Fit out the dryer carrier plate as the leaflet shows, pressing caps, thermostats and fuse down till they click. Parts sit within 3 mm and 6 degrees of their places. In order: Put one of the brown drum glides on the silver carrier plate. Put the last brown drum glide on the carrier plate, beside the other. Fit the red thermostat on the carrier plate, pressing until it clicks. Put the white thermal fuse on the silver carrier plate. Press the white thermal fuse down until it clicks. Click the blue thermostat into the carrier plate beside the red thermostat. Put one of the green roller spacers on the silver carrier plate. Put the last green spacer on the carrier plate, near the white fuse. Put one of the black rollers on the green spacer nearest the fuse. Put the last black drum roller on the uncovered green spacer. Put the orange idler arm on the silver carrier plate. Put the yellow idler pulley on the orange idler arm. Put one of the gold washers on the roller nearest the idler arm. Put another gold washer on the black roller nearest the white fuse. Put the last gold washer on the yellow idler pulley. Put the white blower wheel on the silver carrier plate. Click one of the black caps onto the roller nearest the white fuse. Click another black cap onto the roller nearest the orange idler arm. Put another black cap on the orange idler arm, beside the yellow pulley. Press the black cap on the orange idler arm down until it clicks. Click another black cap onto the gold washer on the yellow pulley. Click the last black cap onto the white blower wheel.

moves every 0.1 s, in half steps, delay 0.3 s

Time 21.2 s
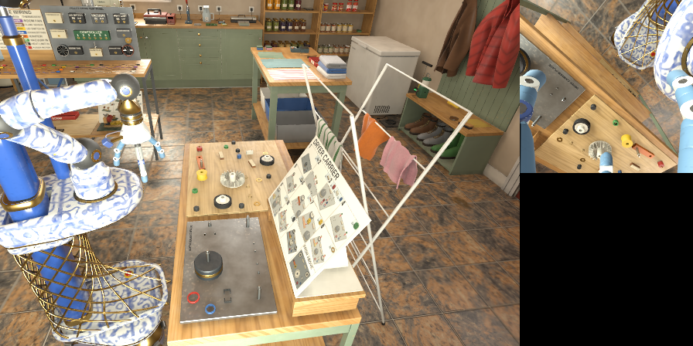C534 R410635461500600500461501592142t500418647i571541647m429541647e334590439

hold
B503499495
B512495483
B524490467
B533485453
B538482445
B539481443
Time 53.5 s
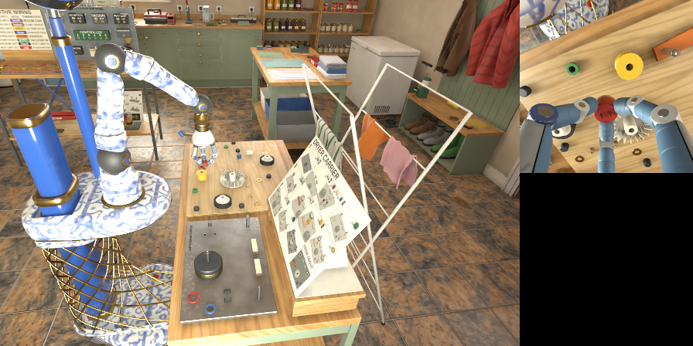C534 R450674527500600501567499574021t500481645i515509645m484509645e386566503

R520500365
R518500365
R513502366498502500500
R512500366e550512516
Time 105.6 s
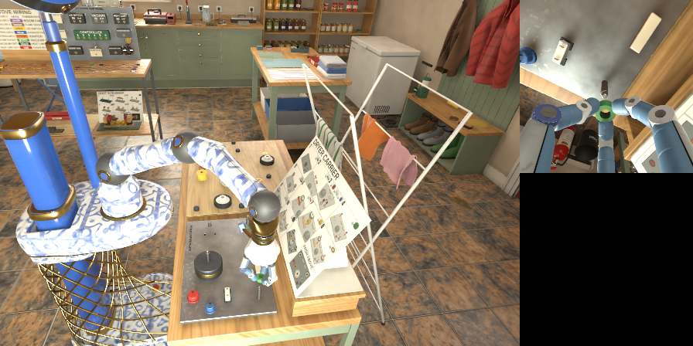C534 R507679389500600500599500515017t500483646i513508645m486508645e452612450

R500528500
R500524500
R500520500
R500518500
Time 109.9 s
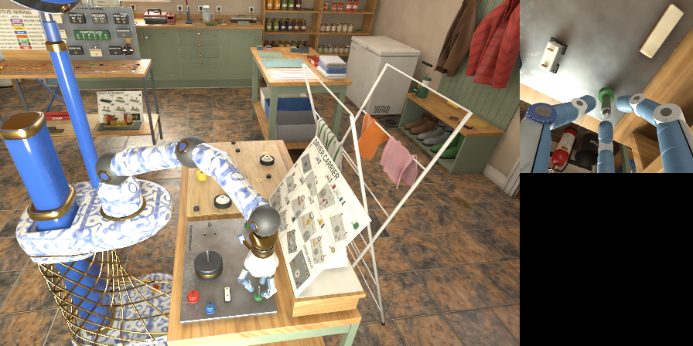C534 R506688390498600500599502515029t500477647i519511646m480511646e454616451

R458490623502490502500e463430605
R457494627502490502500m499501500e455438600
R458498625502492502500e449444591
R457500627502492502500e442450582
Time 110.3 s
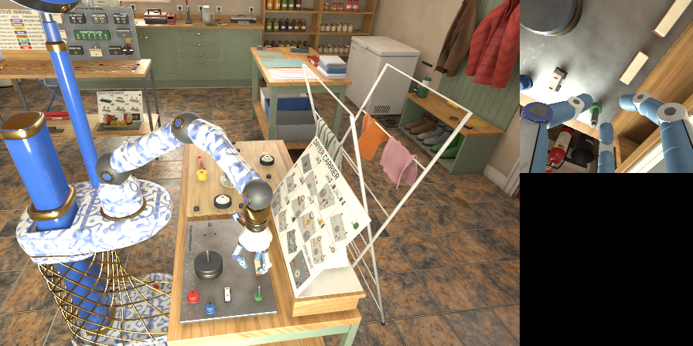C534 R501680405499600500598501519038t500473647i523513646m477513647e449601466

R457500627502490502500e436454573
R456500625500490502500e431458566
R458502623500492502500e430464558
R458504623502492502500e431468550
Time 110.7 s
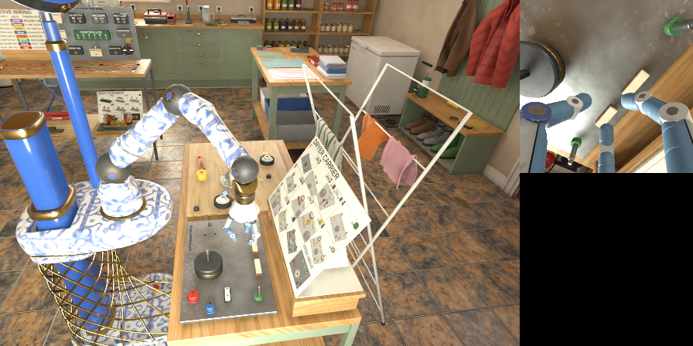C534 R493679431500600500597500525040t500472647i524514646m476514647e438589486

R458506625502490502500e432472544
R458508625502490500500e433476538
R458512623502492500500e438482534
R459516617500492502500e444490532
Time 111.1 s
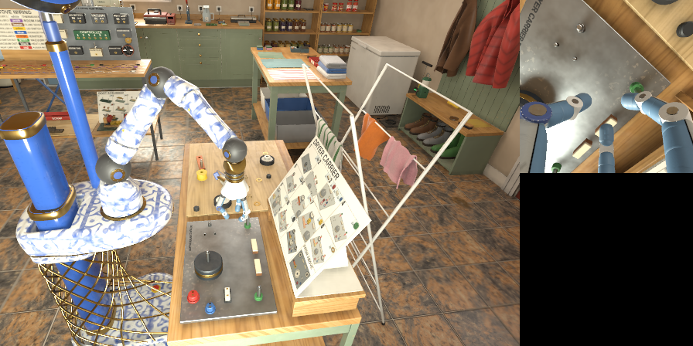C534 R485679457500600499595500531040t500472647i524514647m476514647e423580498

R464522608500492502500e457496527
R469524592502492500500e470500525
R478520563
R488516539502498500500
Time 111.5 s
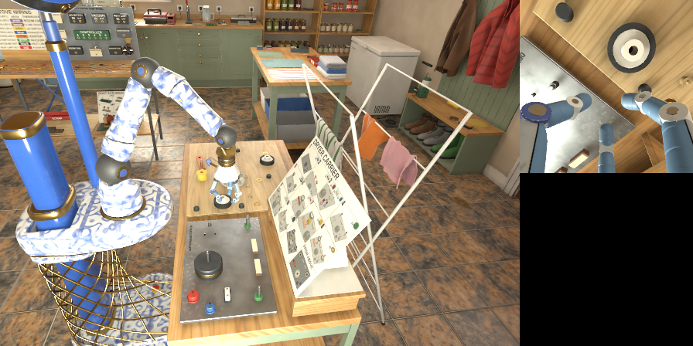C534 R476682483500600499593500537040t500472647i524514647m476514647e410576506

R495508517
hold
hold
hold
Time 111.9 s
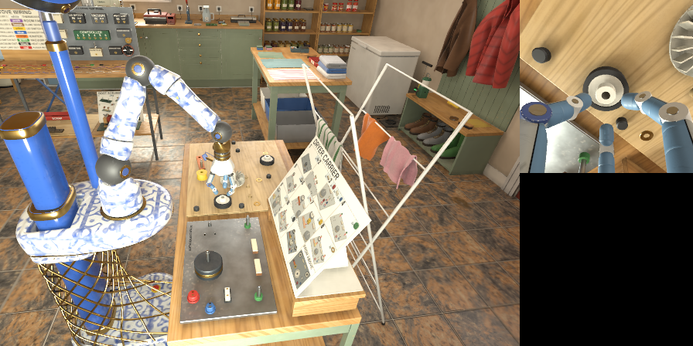C534 R471686498500600500591500541040t500472647i524514647m476514647e405577511

R498510498
R497520495
R499530496
R499534496
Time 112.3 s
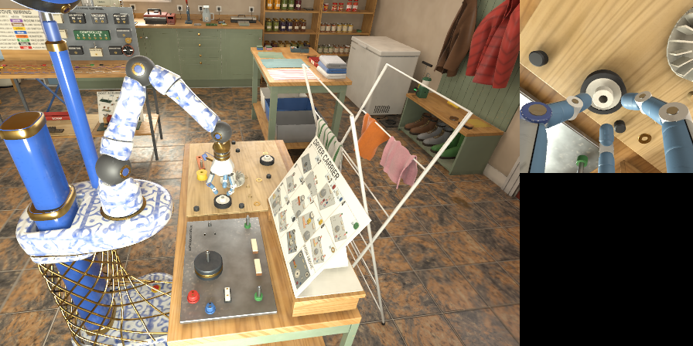C534 R471686499500600500591500541040t500472647i524514647m476514647e405577511

R498530498
R498520498t500503500i498499500m503498500
R500510500t500505500i496498500m505497500
Rt500505500
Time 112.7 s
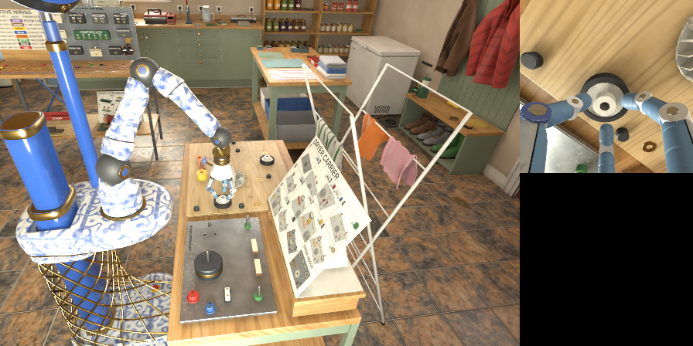C534 R471692498500600500591500541040t500472647i524514646m476514647e409579512

Rt500505500i496497500m505497500
Rt500505500i496497500m504497500
Ri496497500
Rt500503499i496498499m505497498
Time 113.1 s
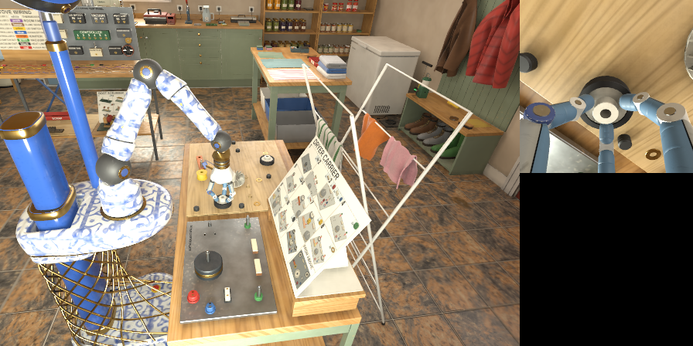C534 R471695498500600500591500541031t500477647i521512647m480512647e410580513

Rt500508496i490495495m512493494
R500496500t500511494i487493493m515491491
R500482498t500509495i490494494m512492493
R501462496500502500500t500508497i491495496
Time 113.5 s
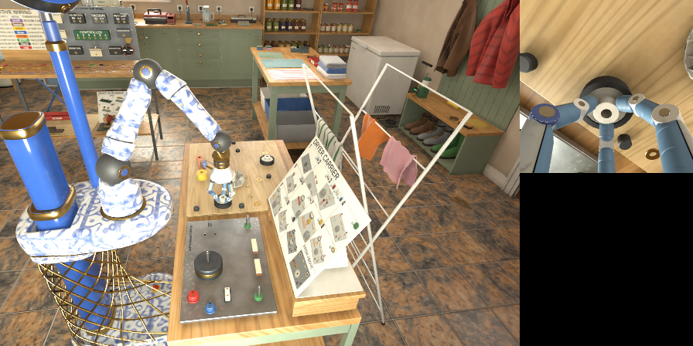C534 R471695498500600500591500541026t500479647i518510647m482511647e410579513

R505434485500506500500t500509496i490495495
R511416467500510500500t500511495i487494493m515491492e470476471
R523432433500512500500t500513494i484493492m517489490e496488473
R534460404500512502500t500515493i483492491m519488489e528500476
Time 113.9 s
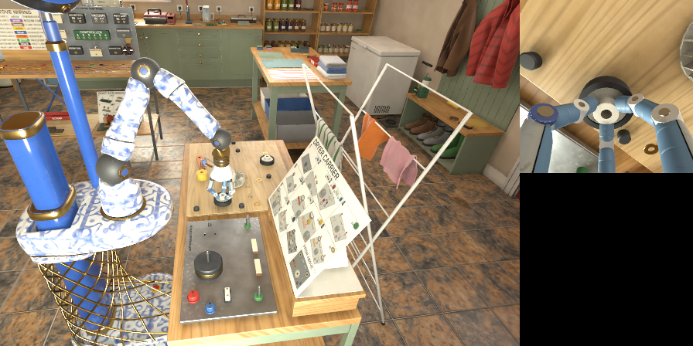C534 R471691498500600500592500540024t500480646i517509646m483510646e408578511

R541482385500514502500t500516493i482491490m520487488e552510478
R542492377498514500500e564518478
R542496375498514500500t500515493e569522473
R542498375498514500500e574526465
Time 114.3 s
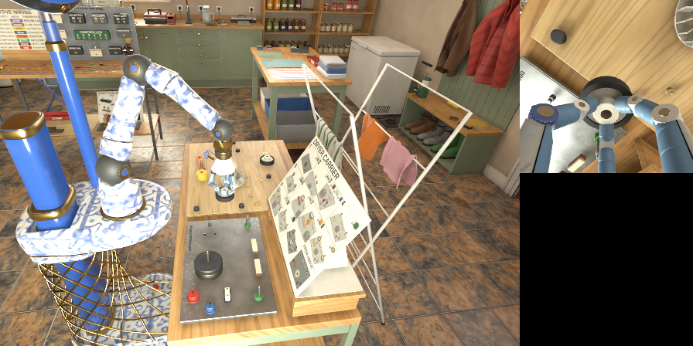C534 R475678485500600501594500533023t500480646i517509645m483510646e407575505

R542498375498514498500t500514493i483492491m519487488e575530460
R542498375498514498500e574536453
R542498375498512498500e574542443
R545500374498512498500e569544434
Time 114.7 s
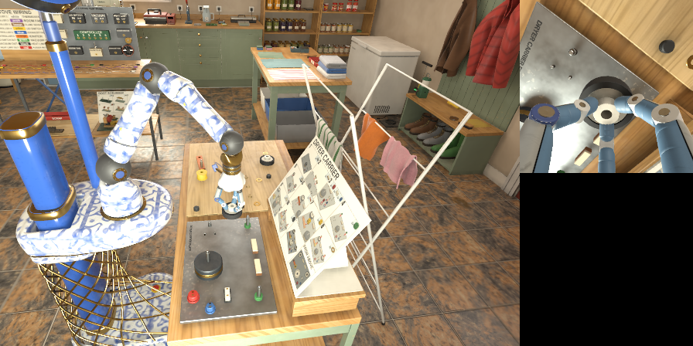C534 R484677459499600500597501523023t500481646i517509645m484510646e422579499

R543498373498514498500e567548426
R542498375498514498500e560552418
R544500375498514498500e553558409
R544500377498514498500e546564402
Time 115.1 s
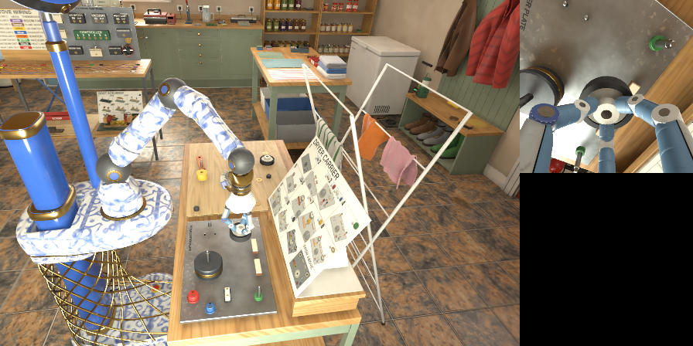C534 R492677432499600500599501514023t500481646i517509645m483510646e437588487

R541498385498512498500e534564400
R534498400498510498500e521560406
R526498429499508496500e510546429
R517500458499506496500
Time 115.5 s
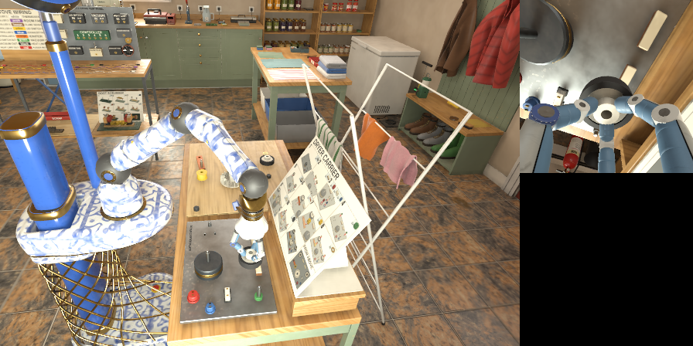C534 R501677406499600500600501504023t500481646i517509645m483510646e449601467

R509498483
R503498494
hold
Ri483493492
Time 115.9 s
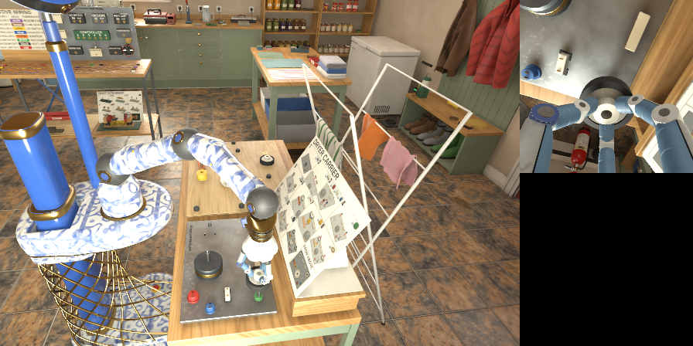C534 R506677390500600500600500498023t500481646i517509645m483510646e452611451

R502500500
R500512500498500500500
R500524502498500502500
R500524502
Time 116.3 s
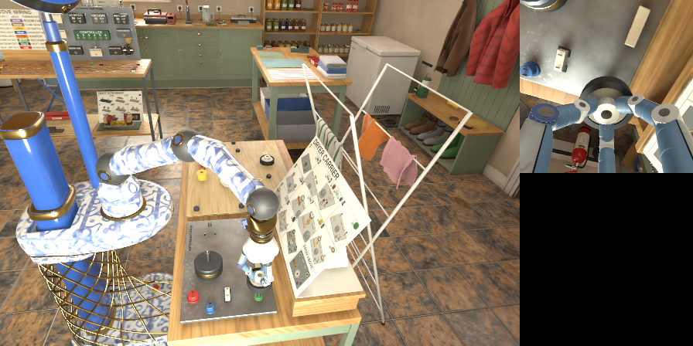C534 R506677389500600500600500498023t500481646i517509645m483510646e452612450

R500522500
R498520500
R500516502
R500508500t500513494m518487489
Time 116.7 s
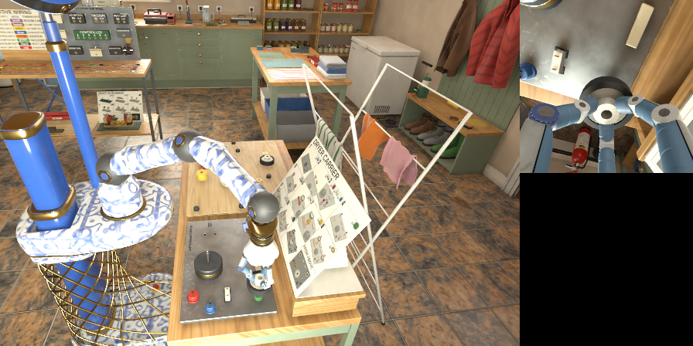C534 R506681389500600499600500498023t500481646i517510645m483510646e453613451

hold
hold
hold
R500516500
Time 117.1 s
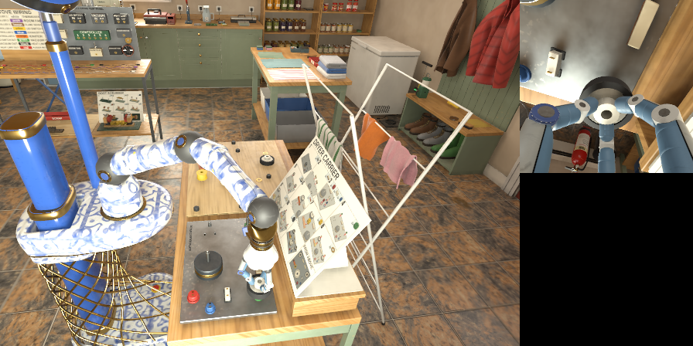C534 R506684389500600499600500498023t500481646i517510645m483510646e453614452

R500534500
R500538502
R500528500t500510495i488495494m514490492
R500516500t500503499i496498499m505497498
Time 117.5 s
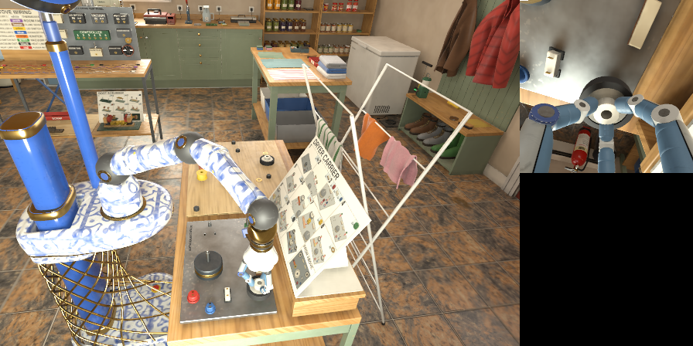C534 R506687389500600499600500498023t500481646i517510645m483510646e453614452

R500506500t500499500i501500500m499500500
Rt500499500i501501500m499501500
Rt500498500i502501500m499501500
Rt500498500i502501500m499501500
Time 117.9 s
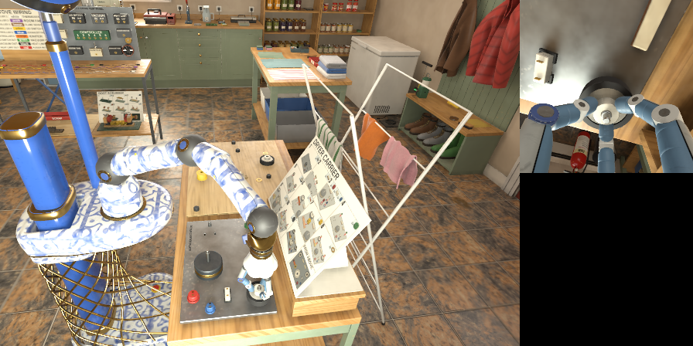C534 R506692389500600499600500498025t500480646i517510646m482510647e454616452

Rt500496500i504502500m497502500
Ri502502500m496502500
Rt500498500m496502500
Rm497502500
R500496500
R500480500
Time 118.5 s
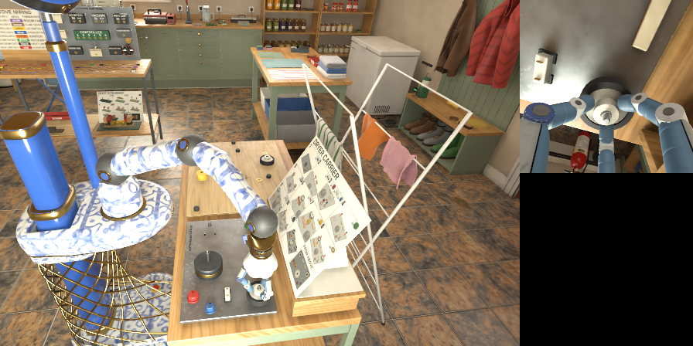C534 R506692389500600499600500498032t500476646i521512646m480512646e454616452

R499460504i501500500
R496444522500496500500t500499500
R492438547500494500500t500497500i503501500m499500500e490456547
R488448587500492500500
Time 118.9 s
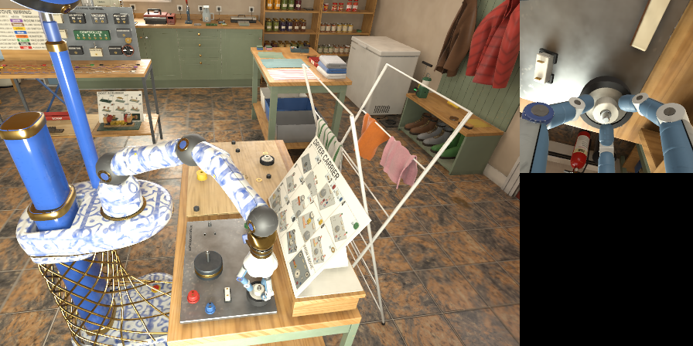C534 R506690389500600499600500498035t500475646i521513646m477514646e454615452

R485466619500490502500i502501500
R482482635500488502500i501501501
R482492637502488502500e463450601
R482496639502488502500e460458595
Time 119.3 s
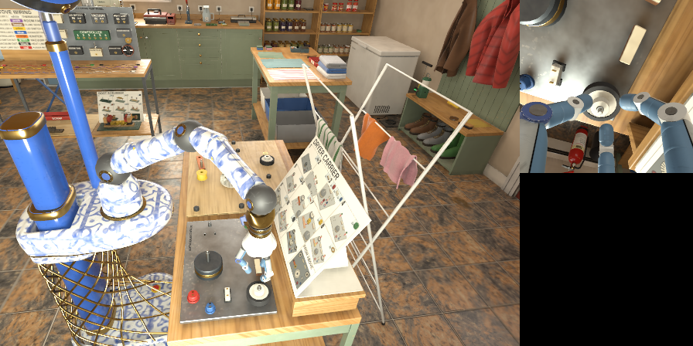C534 R505679399500600499600500501038t500473646i523513646m476514646e452606461

R484500639502488502500e456464586
R484500639502488502500e451468577
R482500637502488502500e450472571
R484500637502488502500e451476567
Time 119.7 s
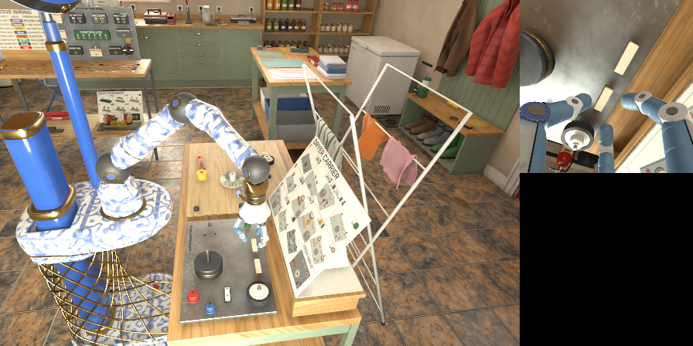C534 R502676427501600498600500510040t500472646i524514647m476514646e444594483

R486500638502488502500e454482559
R492500636502488502500e457490554
R500500636502488502500e465500551
R511500635502488500500e478510549
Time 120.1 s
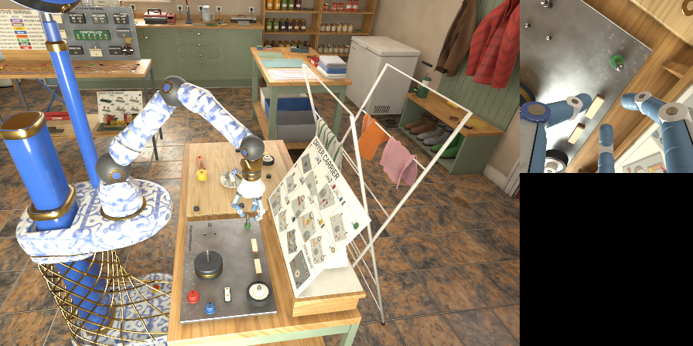C534 R499676456501600499598500518040t500472646i524514647m476514646e433587499

R523500633502488500500
R545500625502488500500
R564502618502490500500
R579512610502490500500
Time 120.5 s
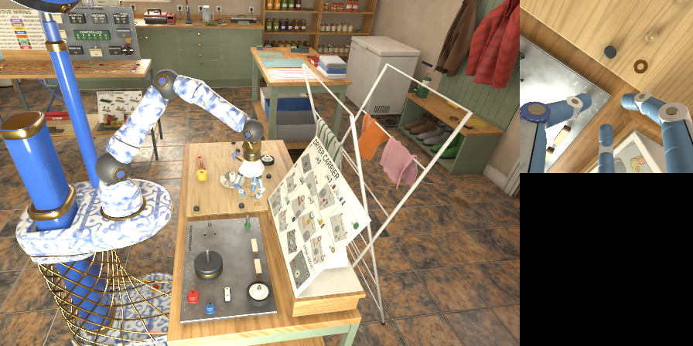C534 R499676485500600499596500527040t500472646i524514647m476514646e425587510

R585522603502488498500
R581534588502488498500
R569542572502490498500
R549538550
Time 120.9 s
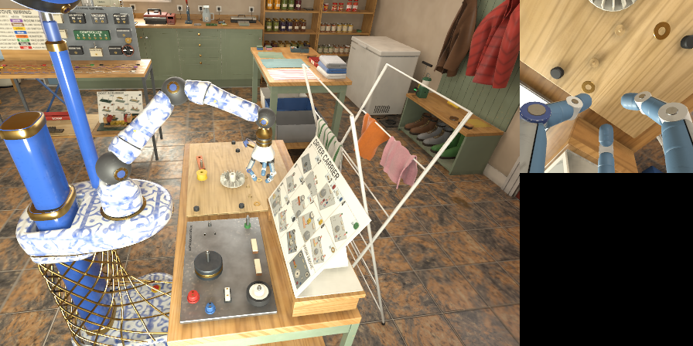C534 R511677511499600499594501534040t500472646i524514647m476514646e432597517

R530528529503496496500
R514514512
R506504503502500498500
hold
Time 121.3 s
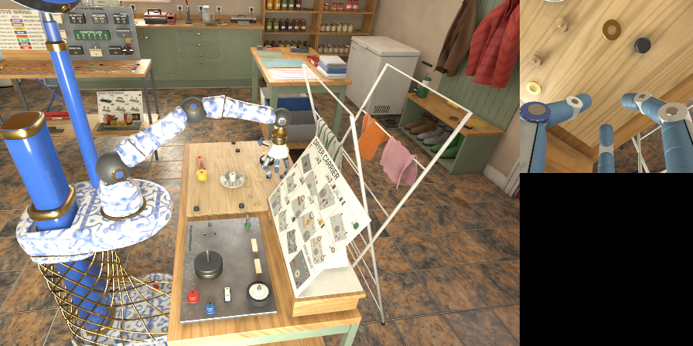C534 R525685527499600499591502541040t500472646i524514647m476514646e445614518

hold
hold
hold
R500500498 B500502500
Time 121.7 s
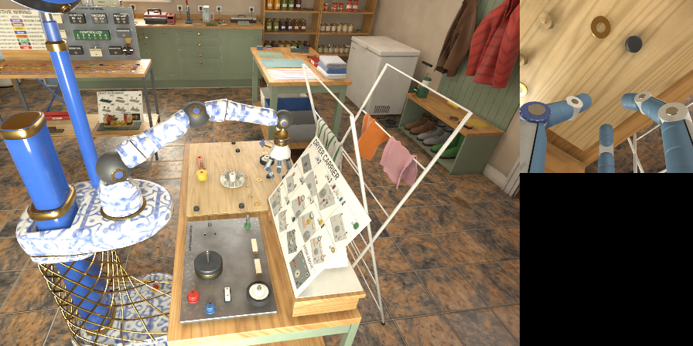C534 R527687528500600500591500541040t500472646i524514647m476514646e446616517

B500508500
B500517500
B499526500
B499534500
B499540499
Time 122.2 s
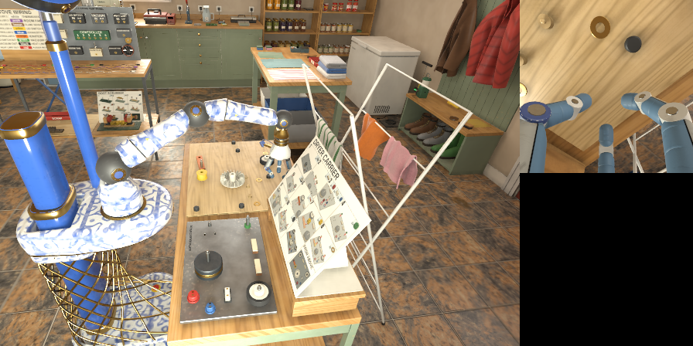C534 R527687529500600500591500541040t500472646i524514647m476514646e446616518

B499545499
B499549500
B499550500
B499549500
